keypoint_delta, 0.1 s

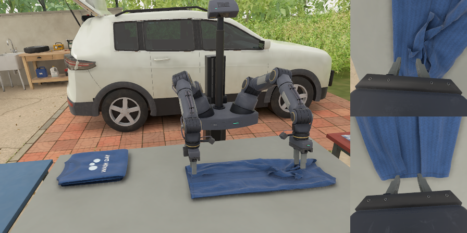R 52 678 1004, 0 100 0, 10 0 -100, 47. L 539 661 978, 2 98 -18, -10 18 98, 40. Base. Camera 747, -2 38 93, 100 5 0

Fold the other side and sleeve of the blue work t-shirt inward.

L496515496499500506499503506 B500500500
